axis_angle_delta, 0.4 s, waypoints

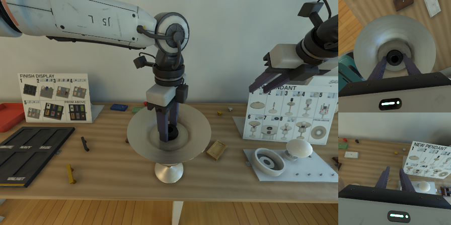R 533 -311 343, 57 -5 -82, -10 -100 0, 36. L 422 1 255, 0 0 -100, 91 -42 0, 59. Base. Head 0 39. Camera 156 0 542, 78 0 -63, 0 -100 0

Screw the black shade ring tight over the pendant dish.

right position: 0.0 0.0 0.0
left position: 0.0 0.0 -0.2; rotation: 0.00 0.00 -1.00 21.5; gripper: 5.2
base: 0.0 0.0 0.0
